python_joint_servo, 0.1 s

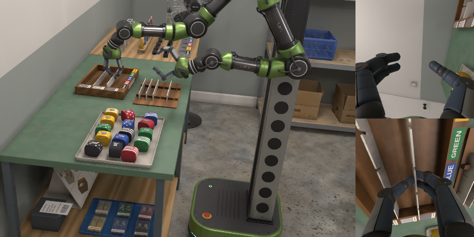R joints -19 36 57 -11 -61 -158, 683 -21 46, -13 2 -99, -99 0 13, 0, tips 0 -7 144, 12 7 146, -12 7 146. L joints 3 -41 136 2 -35 -10, 441 222 233, 99 -6 16, 17 11 -98, 55, tips 0 37 135, 12 -35 135, -12 -36 136. Torso joints 702. Base. Camera 158 1987 845, 9 -89 -44, -99 -13 7
right.servo_j([-0.335, 0.620, 0.992, -0.186, -1.067, -2.754])
right.gripper.move(0.000)
right.move_thumb(0.000, -0.007, 0.144)
right.move_index(0.012, 0.007, 0.146)
right.move_middle(-0.012, 0.007, 0.146)
left.servo_j([0.047, -0.712, 2.367, 0.031, -0.614, -0.169])
left.gripper.move(0.055)
left.move_thumb(0.000, 0.037, 0.135)
left.move_index(0.012, -0.035, 0.135)
left.move_middle(-0.012, -0.036, 0.136)
torso.move(0.702)
base.move(0.000, 0.000, 0.000)

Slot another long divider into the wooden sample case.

right.servo_j([-0.335, 0.623, 0.981, -0.189, -1.061, -2.748])
right.move_thumb(0.000, 0.010, 0.135)
right.move_index(0.012, -0.010, 0.138)
right.move_middle(-0.012, -0.008, 0.139)
left.move_thumb(0.000, 0.037, 0.134)
left.move_index(0.012, -0.036, 0.136)
